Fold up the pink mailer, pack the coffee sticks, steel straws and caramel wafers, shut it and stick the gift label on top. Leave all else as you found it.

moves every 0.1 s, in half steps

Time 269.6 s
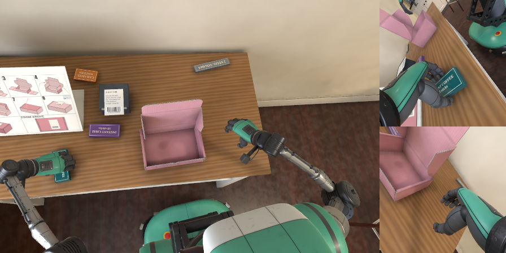C570 R575745323500600500443500582057t515511624i521583626m504583625r487583622l473586609e661722266 L408772294496598520402501478058t515491625i521415625m504421626r487422622l472437609e438716221

Ll501505500
Ll500505500
Ll500505500
Lt500496499i500502500m500501499r500501500l499488501
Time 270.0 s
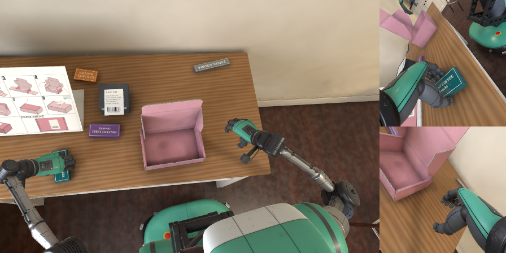C570 R575745323500600500443500582057t515511624i521583626m504583625r487583622l473586609e661722266 L408772294496598520402501478058t515491625i521415625m504421626r487422622l472443609e438716221

Lt500489499i500506500m500503499l500479500
Lt501482498i500509500m500505499r500502499
Lt500483498i500510499r500503499
Lt500484498i500512499m500509499l501499500
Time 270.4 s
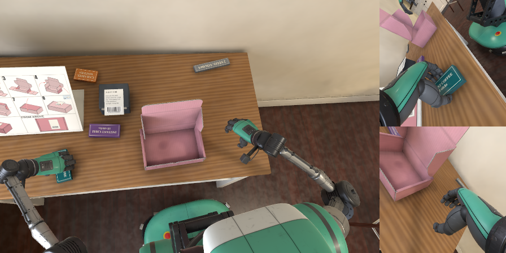C570 R575745323500600500443500582057t515511624i521583626m504583625r487583622l473586609e661722266 L408772294496598520402501478050t517485624i520419625m504420625r487421621l472422609e438716221

Lt499484498m500512498l500503500
Lr501504500
hold
L498496499t498483497m501510498
L498458499
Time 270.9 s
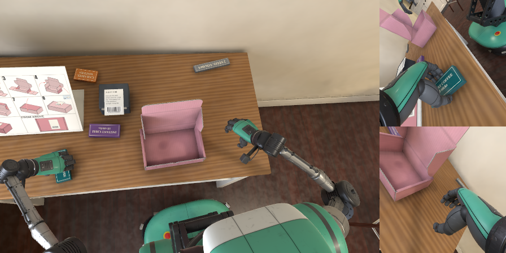C570 R575745323500600500443500582057t515511624i521583626m504583625r487583622l473586609e661722266 L408771293496598520402500478049t516486624i520421625m504422625r488423622l472425609e438716220

L498416499
L502396499
L509404498500496500500
L521428500500486500500
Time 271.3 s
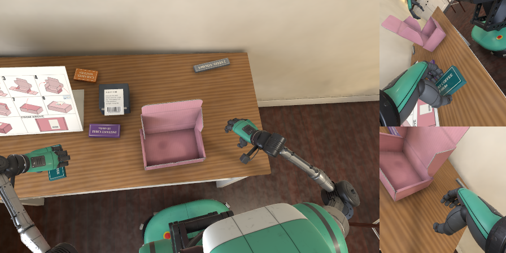C570 R575745323500600500443500582057t515511624i521583626m504583625r487583622l473586609e661722266 L409751294494598520403499475049t516486624i521421625m504422625r488423622l472425609e435711217

L535454500501478498500e493490450
L550478500501470498500i500506500r500504499
L560492500501466498500
L564500501501464498500
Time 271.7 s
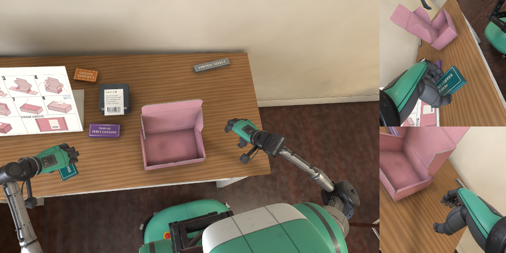C570 R575745323500600500443500582057t515511624i521583626m504583625r487583622l473586609e661722266 L420747294490598518411500454049t516486624i521421625m504422625r487423621l472425609e434710204

L564498501501464498500
L564498501500462500500
L564500501500462500500
L562500501501464498500
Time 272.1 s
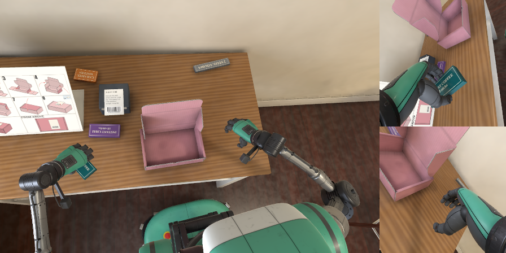C570 R575745323500600500443500582057t515511624i521583626m504583625r487583622l473586609e661722266 L433747294485598514427499431049t516486624i521421625m504422625r487423621l472425609e438714194

L562500501502464499500
L564498501502462499500
L564498501501462498500
L568500503501464498500
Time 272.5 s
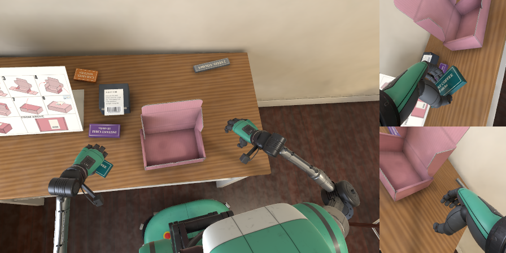C570 R575745323500600500443500582057t515511624i521583626m504583625r487583622l473586609e661722266 L447747294482598511449500414049t516486624i521421625m504422625r487423621l472425609e442718189

L572502504500466500500
L578500503500466500500
L585500507501468498500
L587504524501470498500
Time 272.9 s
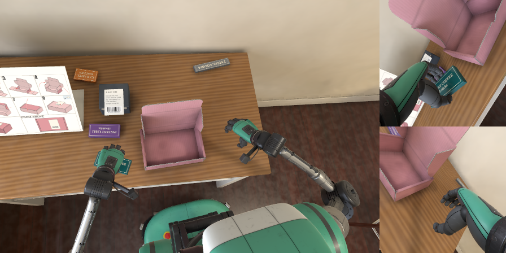C570 R575745323500600500443500582057t515511624i521583626m504583625r487583622l473586609e661722266 L464747295480598506471500404049t516486624i521421625m504422625r487423621l472425609e443720190

L589510540501470498500t497482497r500503500e502530582
L594512543500470500500e526556599
L606510538501472498500
L615504526501476498500
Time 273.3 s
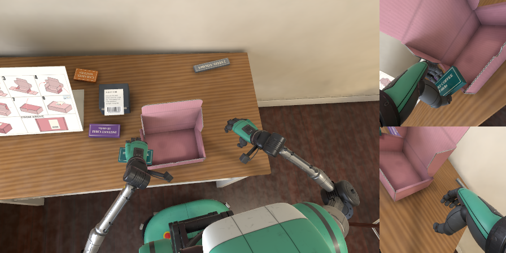C570 R575745323500600500443500582057t515511624i521583626m504583625r487583622l473586609e661722266 L485750303480598501493500400049t514486624i521421625m504422626r487422622l472425609e447730210

L617498512500480500500
L610492500500486500500
L599492497500492500500
L586498518
